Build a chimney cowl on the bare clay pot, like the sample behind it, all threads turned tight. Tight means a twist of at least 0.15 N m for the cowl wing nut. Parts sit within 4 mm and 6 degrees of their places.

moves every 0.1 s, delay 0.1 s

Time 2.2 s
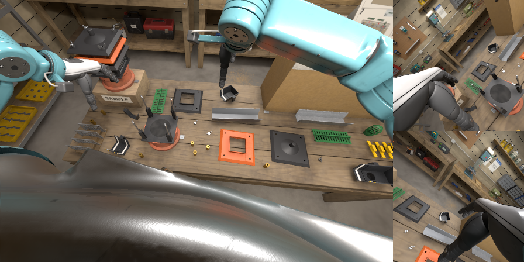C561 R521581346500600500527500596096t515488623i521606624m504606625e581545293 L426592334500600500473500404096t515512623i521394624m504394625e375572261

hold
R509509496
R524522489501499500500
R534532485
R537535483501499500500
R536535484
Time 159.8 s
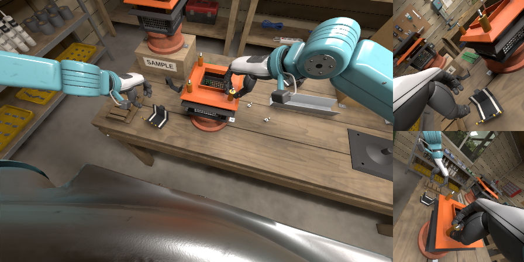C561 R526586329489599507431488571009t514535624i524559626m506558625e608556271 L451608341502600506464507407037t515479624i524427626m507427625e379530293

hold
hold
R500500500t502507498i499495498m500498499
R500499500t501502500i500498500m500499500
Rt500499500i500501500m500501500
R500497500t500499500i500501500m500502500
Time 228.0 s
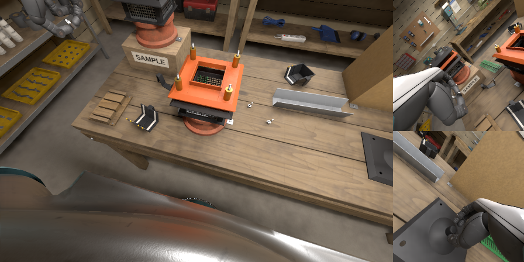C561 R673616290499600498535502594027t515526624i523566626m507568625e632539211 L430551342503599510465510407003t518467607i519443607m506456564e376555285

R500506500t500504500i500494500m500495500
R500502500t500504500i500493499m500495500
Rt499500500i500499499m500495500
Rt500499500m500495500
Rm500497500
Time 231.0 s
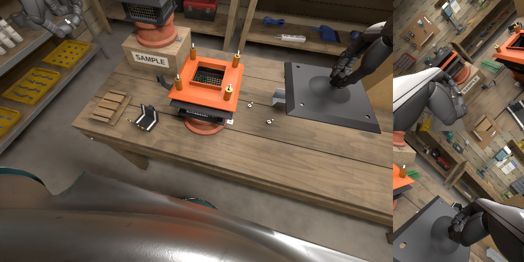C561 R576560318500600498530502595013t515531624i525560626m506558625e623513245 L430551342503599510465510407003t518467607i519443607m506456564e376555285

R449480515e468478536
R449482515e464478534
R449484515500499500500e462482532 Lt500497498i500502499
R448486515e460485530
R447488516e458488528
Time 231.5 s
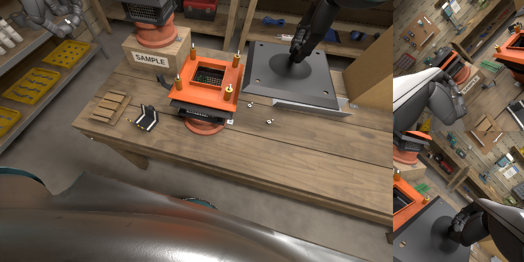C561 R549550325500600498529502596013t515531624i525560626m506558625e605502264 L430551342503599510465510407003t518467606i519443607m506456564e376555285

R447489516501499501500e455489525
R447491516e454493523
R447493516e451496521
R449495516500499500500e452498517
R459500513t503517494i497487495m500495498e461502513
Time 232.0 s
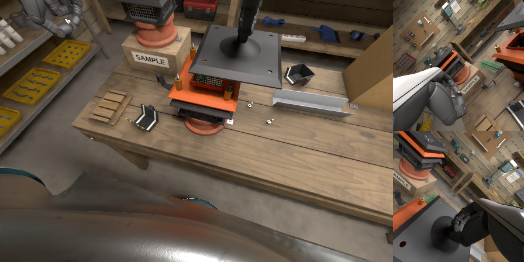C561 R521545334500600498528502596013t515531624i525560626m506558625e580497277 L430551342503599510465510407002t518466606i519442607m506456564e376555285

R472504509501499500500e474503508
R486505504
hold
hold
hold
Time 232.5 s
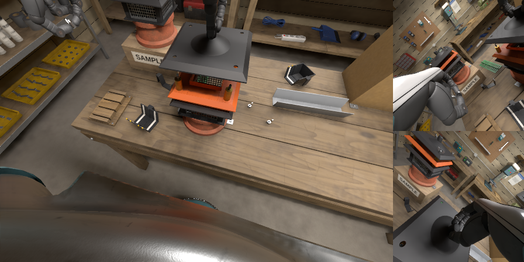C561 R508547338500600498527502596013t515531624i525560626m507558625e567498281 L430551342503599510465510407002t518466606i519442607m506456564e376555285

hold
R500506500501501500500
R501513500502502500500
R501517500502502500500
R501515500502502499500
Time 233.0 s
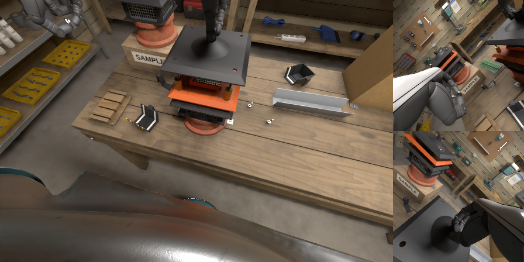C561 R508549338500600500528500596013t515531624i525560626m507558625e568499282 L430551342503599510465510407002t518466606i519442607m506456564e376555285

R500512500
R500508500
R500507500
R500506500
R500506500
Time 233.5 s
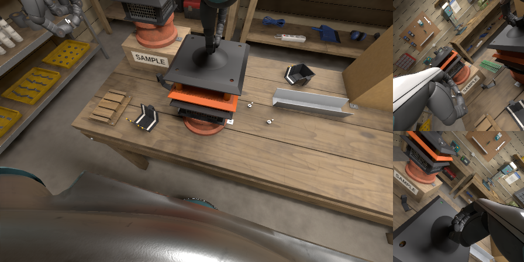C561 R508556338501600501530498596013t515531624i525560626m507558625e568502283 L430551342503599510465510407002t518466606i519442607m506456564e376555285

R500506500
R500507499
R500508499
R500507500
R500504500
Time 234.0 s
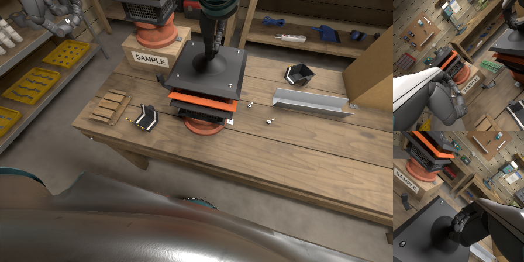C561 R508560338501600501529498596013t515531624i525560626m507558625e568504284 L430551342503599510465510407002t518466606i519442607m506456564e376555285

R500502500
R500500500t504517495i497486495
hold
hold
R500499500t502509498i498493498m500498499 L506502508500508500500
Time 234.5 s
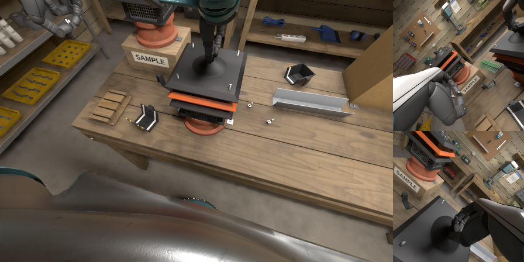C561 R508562338501600501529498596013t516531624i525560626m507558625e568504284 L430551342503599510465510407002t518466606i519442607m506456564e376555285

Rt499500500i499500500m500501500 L511503516500515500500
R500499500t500499500i500501500 L514504520499518500500
R500497500t500499500i500502500m500502500e498495498 L515504520499519500500
R500494500t500499500i500502500m500502500 L515505520500519501500
R500490500t500498500i500502500m500503500 L514505519500518501500
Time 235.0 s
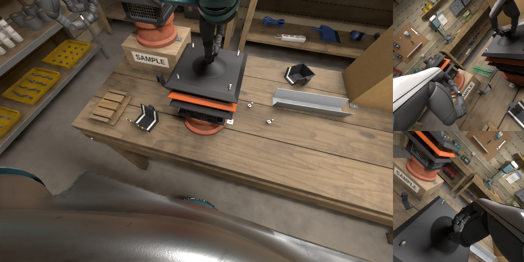C561 R508561338501600501530498596017t515529625i525562626m507560625e568504284 L435552350505600507443509418002t518466606i519442607m506456564e380554290

R500483499t500492499i500509499m500509500 L514504519500518500500
R500478499t500489499i500512499m500513500 L515504520500519500500
R500484500t500492499 L515504520500519501500
R500494500t500496500i499505500 L515504520500518501500
L515505520500518501500
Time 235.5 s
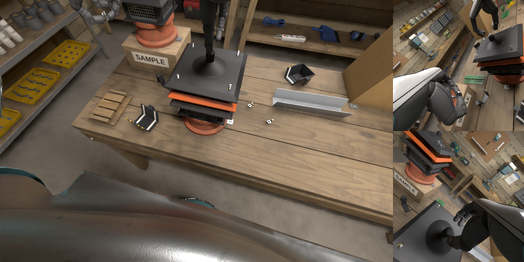C561 R508553338501600502529498596038t515519624i525573625m507572625e568500283 L443555360506600505419508442002t518466606i519442607m506456564e391556303

R500500500 L515505520500518501500
L514504519500518501500t499498499i500504498
L513504518500517501500
L509502511501511500500
L503501504501504500500
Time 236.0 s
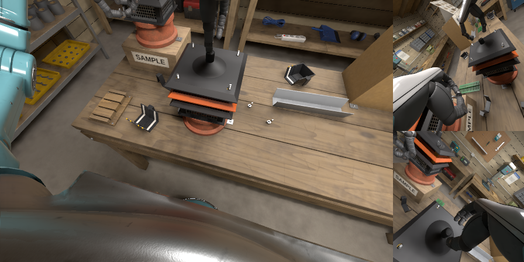C561 R508553338501600501530498596041t515519624i524575626m507574625e568500282 L451557371506600502404506472002t518466606i518442607m506456564e404553314

hold
hold
hold
B500492500
B500479500
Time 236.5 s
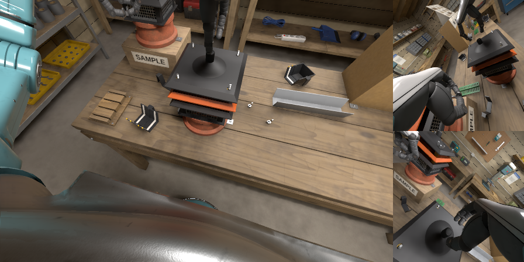C561 R508553338501600501529498596041t515519624i524575626m507574625e568500282 L451557372506600502403506475002t518466606i518442607m506456564e406553314

B500465500
B500453499
B500445500
B500442500
B500443500
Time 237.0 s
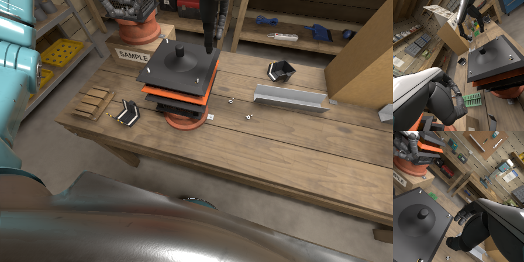C561 R508553338501600501530498596041t515519624i524575626m507574625e564500283 L451557372506600502403506475002t518466606i518442607m506456564e403553315

B500449500
B500458500
B500470500
B500484500
hold
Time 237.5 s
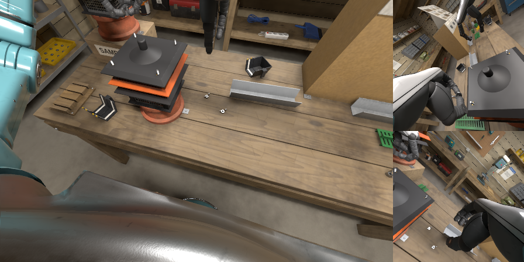C561 R508553338500600502529498596041t515519624i524575626m507574625e566500283 L451557372506600503403506475002t518466606i518442607m506456564e404553315

hold
L499500500
hold
hold
hold
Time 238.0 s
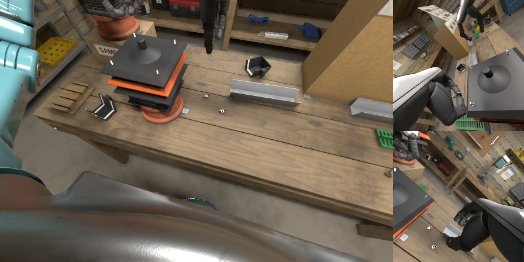C561 R508553338501600501529498596041t515519624i524575626m507574625e567500283 L451557371506600502403506475002t518466606i518442607m506456564e405553315

hold
L500511500
L500522500
L499522500
L499514500
L500506500
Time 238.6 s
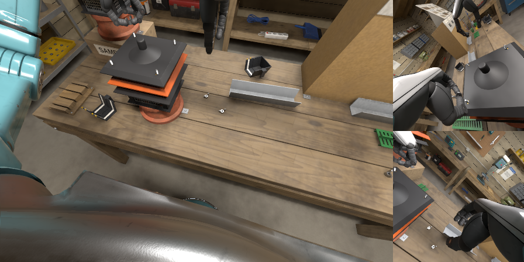C561 R508553338501600501529498596041t515519624i524575626m507574625e568500282 L451564371506600502403506475002t518466606i518442607m506456564e404557313

hold
hold
L500502499505500501500
L500504499511500502500
L499505498514500502500
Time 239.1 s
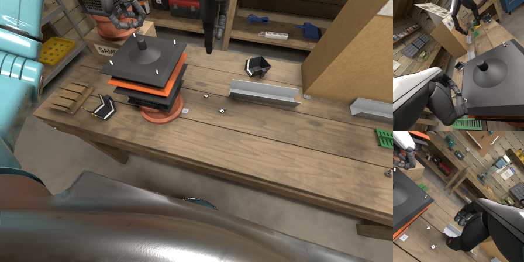C561 R508553338501600501529498596041t515519624i524575626m507574625e568500282 L451566372505600505403506475002t518466606i518442607m506456564e403558312

L500505499513500501500
L500506499508500501500
L500506500
L500506500
L500506500
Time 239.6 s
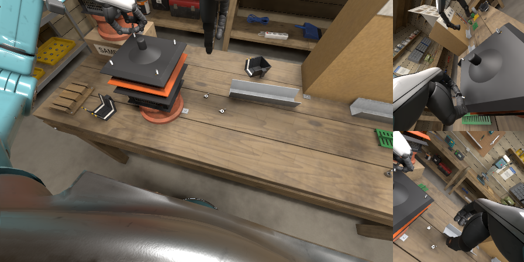C561 R508553338501600501529498596041t515519624i524575626m507574625e568500282 L451568372503597522403508476002t518466606i518442607m506456564e398562307

L500506500
L500505500
L500503500
hold
hold
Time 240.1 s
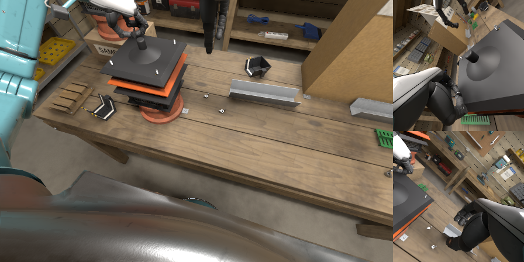C561 R508553338501600501529498596041t515519624i524575626m507574625e568500282 L451571372503597522403508476002t517466606i518442607m506456564e398563306

L500494500t500499500i500502499
L500486499499501499500t501500500i500501500
L501477498496501497500t500501500i500499500
L503475497493501495500t500502500i500498500
L508483499491501494500t499507501i499492500m500501504
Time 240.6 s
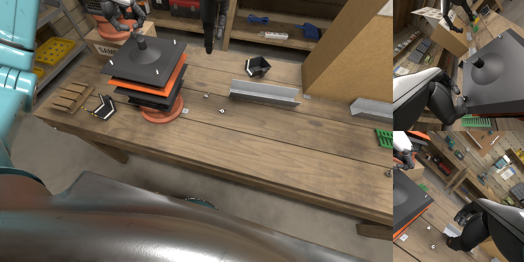C561 R508553338501600501529498596041t515519624i524575626m507574625e568500283 L452564371506598518403510477003t518467606i518442608m506456564e399561308

L510494501490500494500t499511501i498487500m500501507
L511500503491500495500t498515502i498483500m500501507
L510502504494501496500t498514506i498482506m500500506
L509503505497500498500t497516513i498482515
L507504507t499517515i499482516m500500503
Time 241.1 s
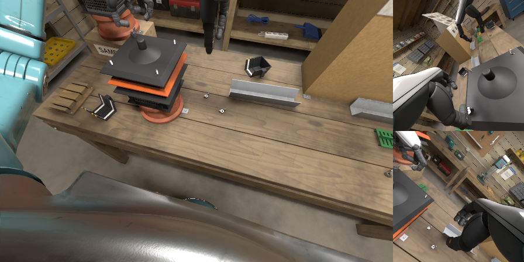C561 R508553338501600501529498596041t515519624i524575626m507574625e567500282 L457562372515599504404515476030t516484611i516421611m506457572e405558313

L507503513t502516511i500486510
L510502518t502511505
L515501513t502505501i500497501
L520500503t500502501
L517500491t501500500
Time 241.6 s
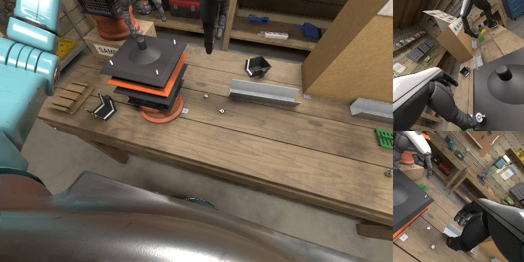C561 R508553338501600501529498596041t515519624i524575626m507574625e568500282 L463563378515599503404515476060t516504624i515403625m506457574e412556316

L511500483t500498500
L498501481t502498500
L487500484500500499500
L481500494t502501500
L480501505t502503500
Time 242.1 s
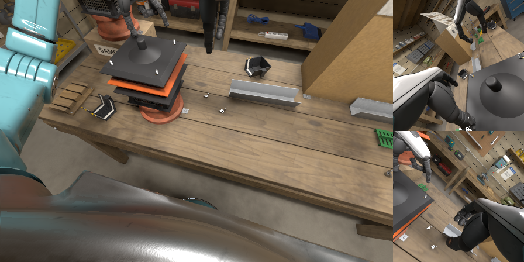C561 R508553338501600501529498596041t515519624i524575626m507574625e567500283 L463563370515599504404516476056t515500625i515403625m506457574e409560314

L487501516
L498500520t499503500
L511500516t498502500
L519500509t497501500
L519500497t497499500
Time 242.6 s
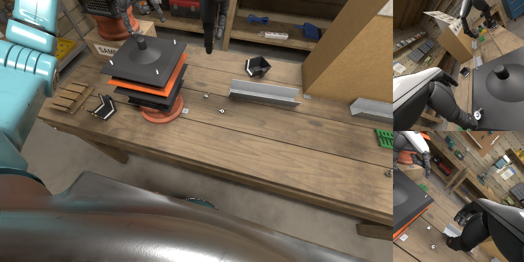C561 R508553338501600501529498596041t515519624i524575626m507574625e568500282 L462563377515599503404516476062t517506624i515403625m506457574e411557316

L515500486t498497500
L503500480t501496500
L492500481
L483501490t505500500
L479501500t504503500
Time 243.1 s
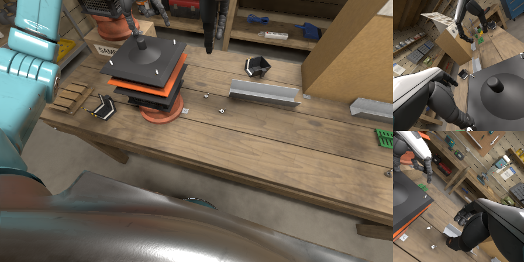C561 R508553338501600501529498596041t515519624i524575626m507574625e567500283 L464563371515599504404516476054t513499624i515403625m506457574e410560314

L484501512t503505500
L493501519
L506500519t499503500
L515500513
L520500501t497500500
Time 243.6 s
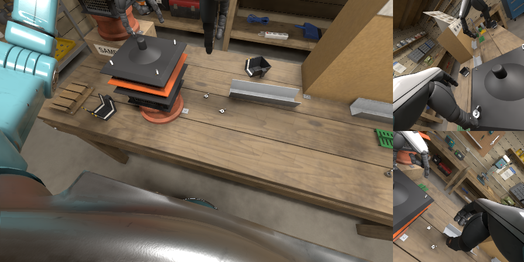C561 R508553338501600501529498596041t515519624i524575626m507574625e568500282 L461564377515599503404516476061t518506624i515403625m506457574e410558316

L518501490t497497500
L508501482
L497500480t503497501
L486500485
L480500495t505502500
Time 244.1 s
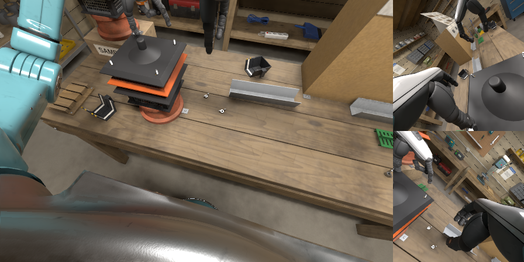C561 R508553338501600501529498596041t515519624i524575626m507574625e567500282 L465564371515599504404516476055t513500625i515403625m506457574e410560315

L481501508
L488501517t501504499
L501500519t499503499
L512500516t497502499
L518500506
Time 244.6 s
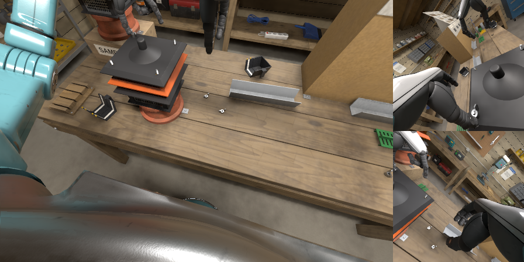C561 R508553338501600501529498596041t515519624i524575626m507574625e568500282 L460564377515599503404516476061t518505624i515403625m506457574e410558315

L519500495t497498500
L513500485
L503501480t501498501
L490501483t504499501
L481500490t504500501
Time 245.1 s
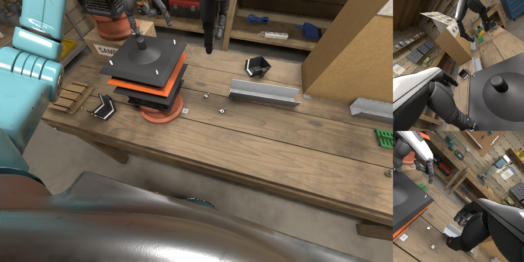C561 R508553338501600501529498596041t515519624i524575626m507574625e567500282 L466564372515599504404516476057t512502624i515403625m506457574e411560315

L479500503t504504500
L484501514
L496501519t500504499
L507500519t498503499
L512500512t497501499
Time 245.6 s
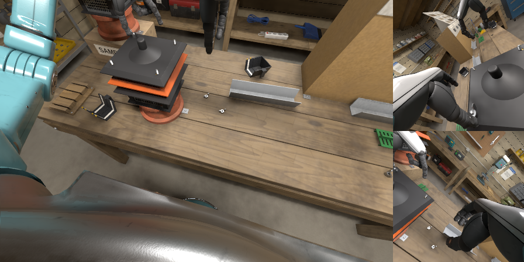C561 R508553338501600501529498596041t515519624i524575626m507574625e568500282 L460564376515599504404516476060t518505624i515403625m506457574e409559315

L512500504
L508500500t497497501
Lt497496501
Lt498494501
hold
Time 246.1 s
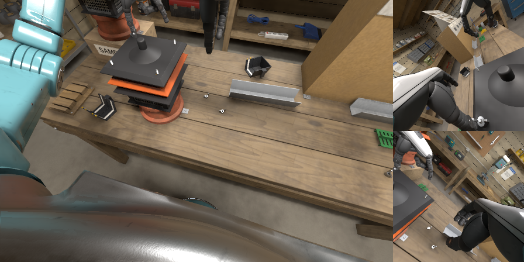C561 R508553338501600501529498596041t515519624i524575626m507574625e568500282 L463564378515599504404516476063t514508623i515403625m506457574e413557317

Lt501496501i500503500
L500497501t502497501i500509497
L499494502500499500500t502498501i500512491
L497491500500494501500i500513485
L495490497499487502500i501511485
